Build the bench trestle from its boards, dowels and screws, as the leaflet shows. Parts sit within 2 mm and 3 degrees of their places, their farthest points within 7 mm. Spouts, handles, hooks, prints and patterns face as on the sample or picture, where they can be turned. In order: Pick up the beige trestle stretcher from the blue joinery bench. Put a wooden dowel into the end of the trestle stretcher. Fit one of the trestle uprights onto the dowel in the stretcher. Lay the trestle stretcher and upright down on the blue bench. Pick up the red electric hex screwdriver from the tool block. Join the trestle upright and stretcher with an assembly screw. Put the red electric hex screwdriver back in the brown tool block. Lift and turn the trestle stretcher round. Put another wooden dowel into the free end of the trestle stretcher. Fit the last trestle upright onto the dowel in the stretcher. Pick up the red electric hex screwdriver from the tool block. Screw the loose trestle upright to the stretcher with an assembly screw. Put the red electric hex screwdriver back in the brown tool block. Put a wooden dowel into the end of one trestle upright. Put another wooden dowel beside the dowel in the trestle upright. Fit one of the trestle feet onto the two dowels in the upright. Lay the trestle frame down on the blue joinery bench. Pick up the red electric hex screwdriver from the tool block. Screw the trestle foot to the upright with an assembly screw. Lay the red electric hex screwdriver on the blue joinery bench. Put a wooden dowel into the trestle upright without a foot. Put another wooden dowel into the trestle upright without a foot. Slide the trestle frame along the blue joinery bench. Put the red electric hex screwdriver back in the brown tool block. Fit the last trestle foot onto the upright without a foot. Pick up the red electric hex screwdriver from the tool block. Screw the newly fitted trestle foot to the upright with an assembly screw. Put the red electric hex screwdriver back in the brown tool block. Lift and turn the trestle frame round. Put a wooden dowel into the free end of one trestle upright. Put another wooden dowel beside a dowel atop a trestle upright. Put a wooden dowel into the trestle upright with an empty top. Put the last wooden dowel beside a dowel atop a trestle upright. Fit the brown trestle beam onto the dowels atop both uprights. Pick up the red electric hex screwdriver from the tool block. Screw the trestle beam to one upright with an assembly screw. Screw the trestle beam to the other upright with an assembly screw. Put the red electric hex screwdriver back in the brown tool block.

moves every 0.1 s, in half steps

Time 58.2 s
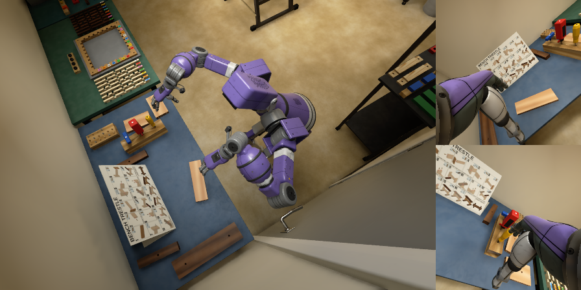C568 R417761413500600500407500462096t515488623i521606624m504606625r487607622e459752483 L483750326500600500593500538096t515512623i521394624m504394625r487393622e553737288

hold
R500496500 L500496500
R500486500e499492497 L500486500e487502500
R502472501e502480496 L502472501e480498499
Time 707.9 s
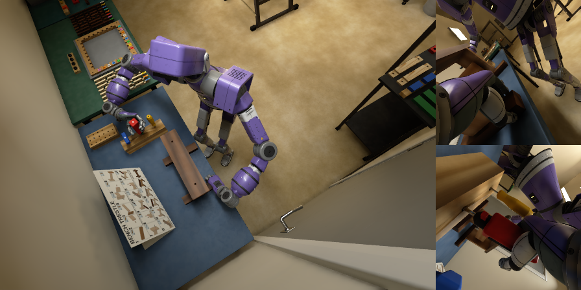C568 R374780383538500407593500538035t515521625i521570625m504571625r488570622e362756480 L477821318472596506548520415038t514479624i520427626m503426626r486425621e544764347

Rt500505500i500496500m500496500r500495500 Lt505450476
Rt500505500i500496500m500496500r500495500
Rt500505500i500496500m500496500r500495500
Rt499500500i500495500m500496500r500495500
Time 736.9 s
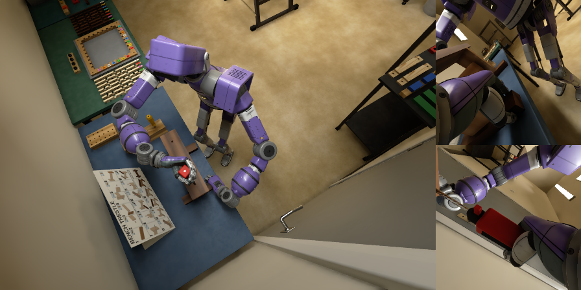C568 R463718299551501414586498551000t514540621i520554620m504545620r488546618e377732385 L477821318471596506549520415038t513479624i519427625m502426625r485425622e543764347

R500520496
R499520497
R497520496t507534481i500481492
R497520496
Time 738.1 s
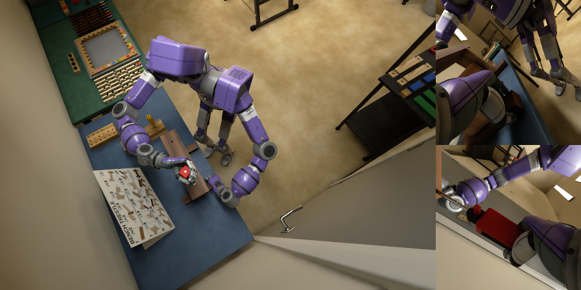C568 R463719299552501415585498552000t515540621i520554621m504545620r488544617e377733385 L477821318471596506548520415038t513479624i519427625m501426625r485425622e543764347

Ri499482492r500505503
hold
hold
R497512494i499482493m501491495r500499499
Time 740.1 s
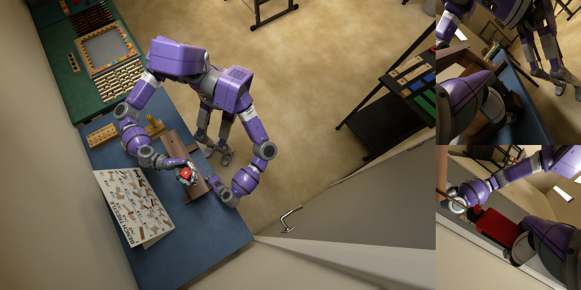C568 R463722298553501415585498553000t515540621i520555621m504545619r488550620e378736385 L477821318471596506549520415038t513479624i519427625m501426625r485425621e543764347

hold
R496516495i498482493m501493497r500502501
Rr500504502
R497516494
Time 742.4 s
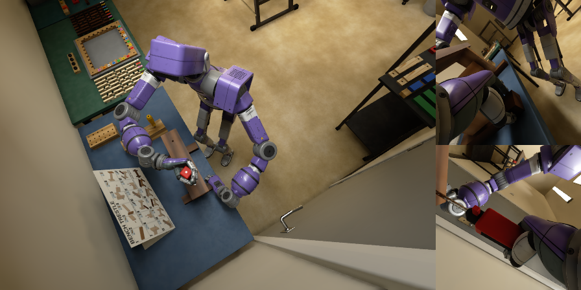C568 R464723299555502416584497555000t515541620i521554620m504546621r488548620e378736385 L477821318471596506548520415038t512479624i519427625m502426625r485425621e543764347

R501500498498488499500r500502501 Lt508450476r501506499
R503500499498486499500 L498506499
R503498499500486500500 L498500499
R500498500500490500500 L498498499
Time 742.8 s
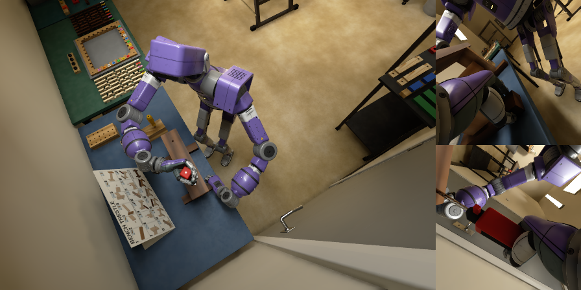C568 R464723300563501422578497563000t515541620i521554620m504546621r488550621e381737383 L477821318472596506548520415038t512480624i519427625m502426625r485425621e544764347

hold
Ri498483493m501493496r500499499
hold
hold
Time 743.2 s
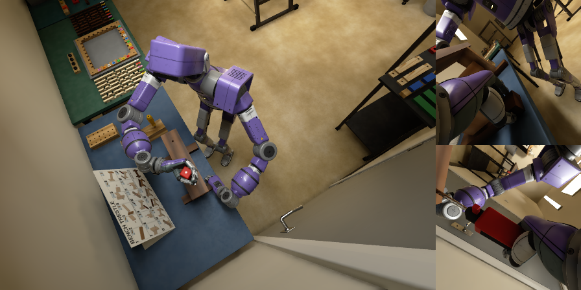C568 R465722300564500423577497564000t517540620i524554620m504546620r488549620e382737383 L477821318472596506549520415038t512480624i519427625m502426625r485425621e543764347

R498502499m501494497r500498499
R498500499t503534480i496485494m501495498
R498484499t502528486i496489497m501497500r500499500
R495464502501502503500t501521491i497492498m500498500r500502501
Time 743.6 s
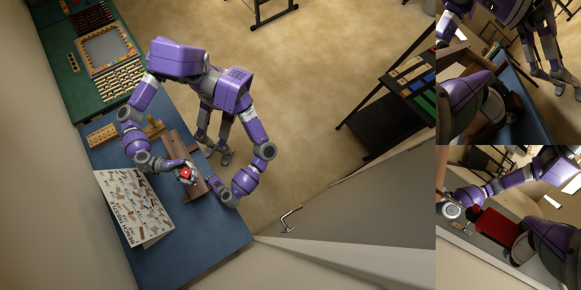C568 R464720299564500423577497564000t516540620i521556622m505547621r488548619e382737383 L477821318472596506548520415038t512480624i519427625m502426625r485425621e543764347

R478458511501506503500t500517493i499493499m500499500r500503502
R455470521502514501500t500515495i499493499r500503501
R430484533503520499500t500513496i499494499m500499500
R412494542503524499500t500511496
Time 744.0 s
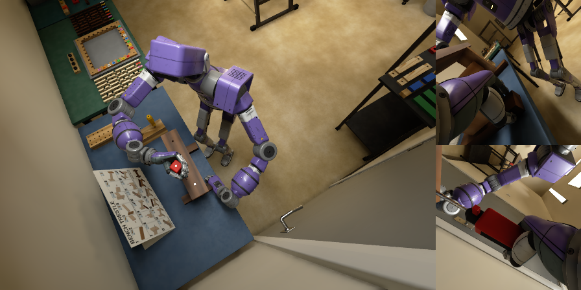C568 R455715303556501417583497556000t515539621i521559623m504548622r488551621e372732389 L477821318472596506548520415038t512480624i519427625m502426625r485425621e543764347

R406504545501526498500t501511497i499493498m500499500
R406512545499526497500t501510497
R405518547499524497500
R405518547496524498500t500509497i500494498
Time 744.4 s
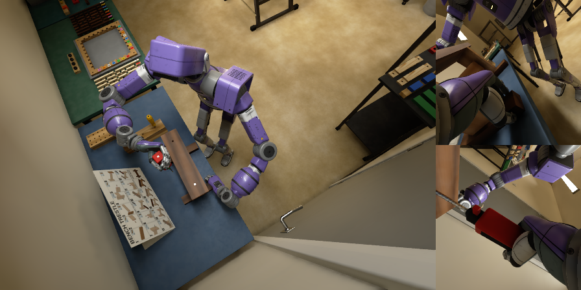C568 R432717314537499407593495537000t515539621i521559623m504549623r488551621e357734408 L477821318472596506548520415038t512480624i519427625m502426625r485425621e543764347

R406520545496524498500
R408520542496524498500i500493499
R408522542497522496500t500508498
R407522543497522496500i499493498
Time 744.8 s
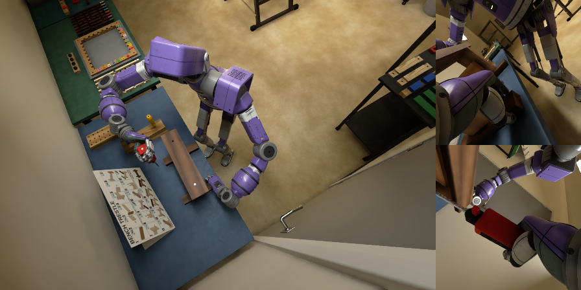C568 R411721324521496402598494521002t514538621i522560624m504549623r488551621e350738429 L477821318472596506549520415038t512480624i519427625m502426625r485425621e543764347

R408524542497524496500
R407524543497524496500
R407524543497524496500
R408524542496524495500
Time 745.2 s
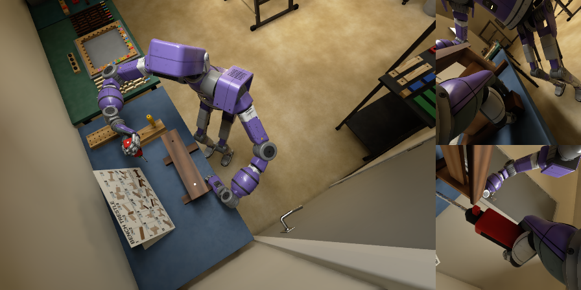C568 R390726333503493400600492503001t514538621i521558623m504549623r488551621e348742448 L477821318472596506549520415038t512480624i519427625m502426625r485425621e543764347

R407524543496524495500
R405524542497524496500 Lt509450476
R405524542497524496500
R406524541497522496500
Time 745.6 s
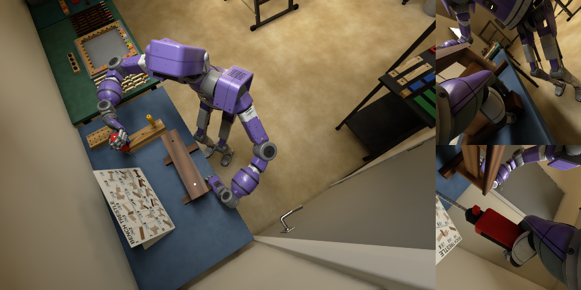C568 R370732342485491402598489486001t514538621i521558623m504549623r488551621e351745464 L477821318472596506548520415038t513480624i520427625m502426625r485425621e543764347

R408524542497522496500
R405522542497524496500
R408522542497522496500
R406522541498522495500
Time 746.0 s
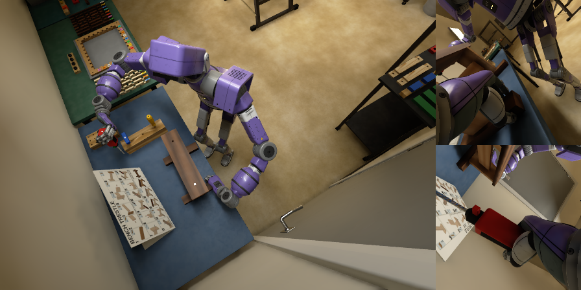C568 R349736352470489405595486471001t514538621i521558623m504549623r488551621e355746475 L477821318472596506548520415038t513480624i520427625m502426625r485425621e543764347

R406524541500522496500
R403524541500522496500
R402524543501522498500
R403522541501522498500
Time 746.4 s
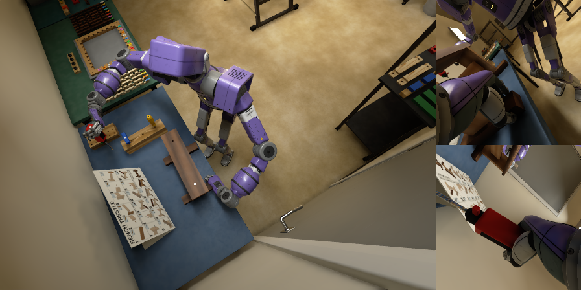C568 R328742361455490411589485457001t514538621i521558623m504549623r488551621e359748481 L477821318472596506548520415038t513480624i520427625m502426625r485425621e543764347

R406522541504520497500
R405522542505520498500
R405522542506518501500
R403522541506518501500
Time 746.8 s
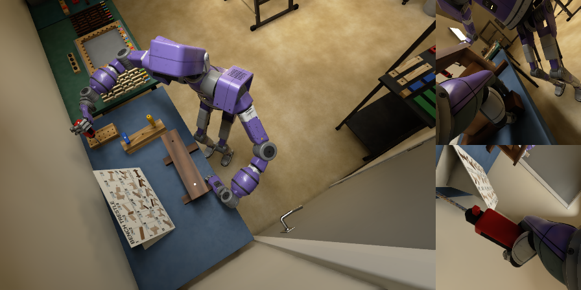C568 R307747370444493418582486445001t514538621i521558623m504549623r488551621e359747482 L477821318472596506548520415038t513480624i520427625m502426625r485425621e543764347

R407522539506518501500
R407522539508518502500
R408522542512516504500
R408522542513514505500
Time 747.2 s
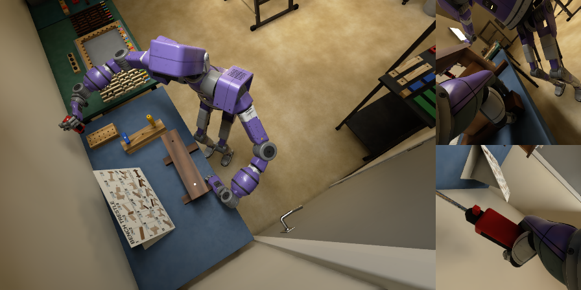C568 R287752380434496425575492435001t514538621i521558623m504549623r488551621e357746478 L477821318472596506548520415038t513480624i520427625m502426625r485425621e543764347

R411524539513514505500
R424528532512512502500
R454534519t501508498
R483536507504502500500
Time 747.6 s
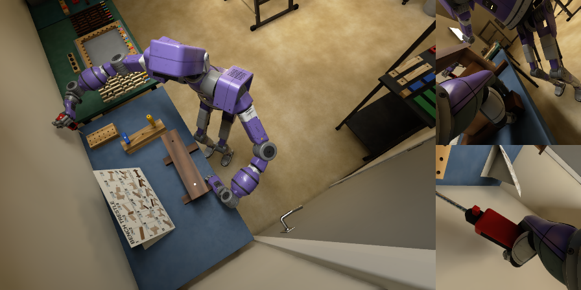C568 R273759385430500429571498430001t514538621i521558623m504549623r488551621e353745470 L477821318472596506548520415038t513480624i520427625m502426625r485425621e543764347

R498524499
hold
hold
hold
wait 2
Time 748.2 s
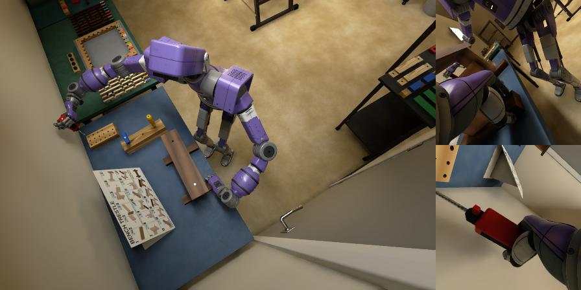C568 R273761385430500429571498430001t514538621i521558623m504549623r488551621e353747469 L477821318472596506548520415038t513480624i520427625m502426625r485425621e543764347

R501498503
hold
hold
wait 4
R504500497
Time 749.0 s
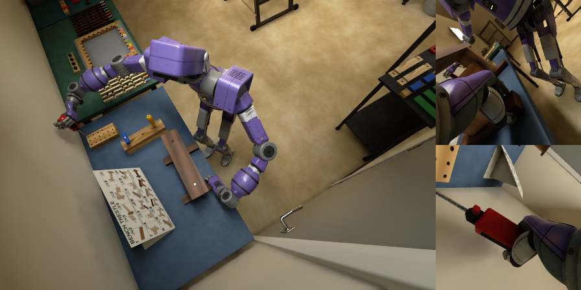C568 R273761385430500429571498430001t514538621i521558623m504549623r488551621e354747469 L477821318472596506548520415038t513480624i520427625m502426625r485425621e543764347

R508504498
R509506496
R509506496
hold
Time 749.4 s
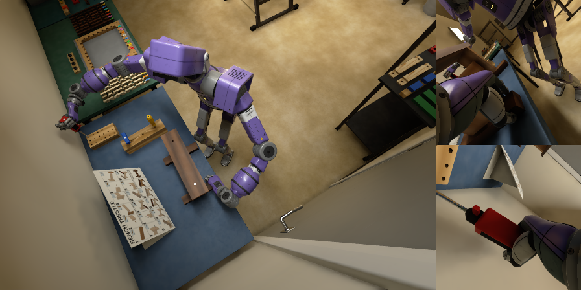C568 R275762384430500429571498430001t514538621i521558623m504549623r488551621e354748470 L477821318472596506548520415038t513480624i520427625m502426625r485425621e543764347

R502500501501500498500 Lm502519493r500505500
R500502500
R500506500
R500508500
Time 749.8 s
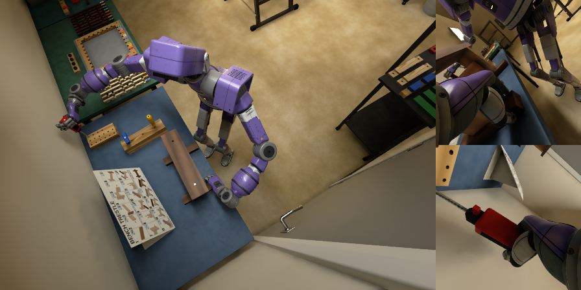C568 R275763384430500429571498430001t514538621i521558623m504549623r488551621e354748470 L477821318472596506548520415038t513480624i520427625m502426625r485425621e543764347

R500508500
R500508500
R500506500
R502506501
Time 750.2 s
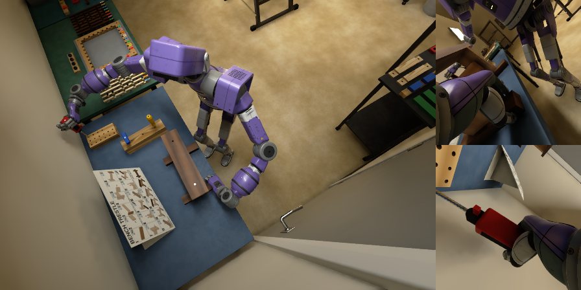C568 R275764384430500429571498430001t514538621i521558623m504549623r488551621e354749470 L477821318472596506548520415038t513480624i520427625m502426625r485425621e543764347

hold
hold
hold
hold
